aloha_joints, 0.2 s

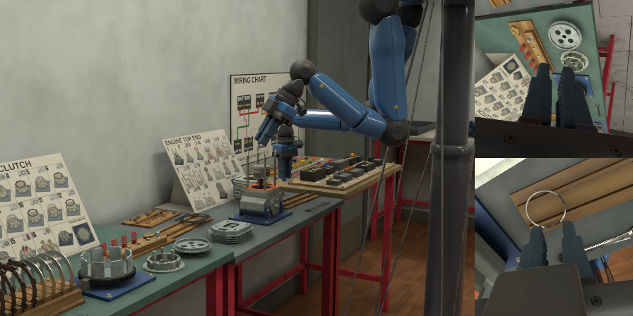R joints -7 11 81 0 -92 29, 503 -163 900, 0 0 -100, -38 -93 0, 20. L joints 32 -15 144 0 -98 28, 360 388 1115, 44 28 -85, -80 55 -24, 12. Torso joints 832. Base. Camera -329 1968 1349, 43 -89 -17, -90 -44 0
[0.552, -0.260, 2.508, -0.003, -1.702, 0.480, 0.12, -0.124, 0.199, 1.412, 0.001, -1.612, 0.512, 0.21, 0.832, 0.000, 0.000, 0.000]

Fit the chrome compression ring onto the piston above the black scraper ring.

[0.552, -0.260, 2.508, -0.003, -1.703, 0.480, 0.12, -0.102, 0.194, 1.285, 0.001, -1.480, 0.333, 0.21, 0.832, 0.000, 0.000, 0.000]
